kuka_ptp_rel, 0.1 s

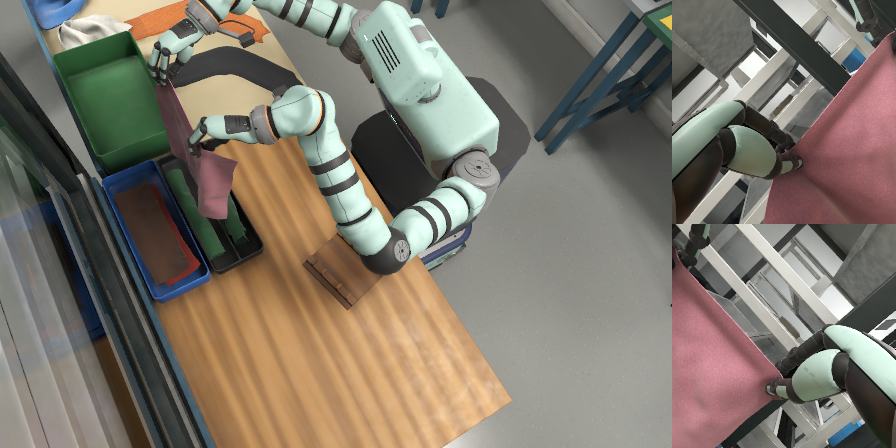R joints 120 70 -44 97 91 -90 68, 651 -160 1161, 53 13 -84, 81 21 55, 0, tips 13 33 105, 18 42 105, 4 42 105. L joints 122 43 -40 90 78 -100 78, 652 7 1162, 55 -18 -82, -78 26 -57, 0, tips 14 -34 105, 18 -47 106, 4 -43 105. Torso joints 74. Base. Camera 741 506 1938, -27 -31 -91, -87 49 8

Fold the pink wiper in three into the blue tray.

L: PTP_REL {A1 -0.09, A2 0.17, A3 -0.02, A4 0.14, A5 -0.02, A6 -0.20, A7 0.24}
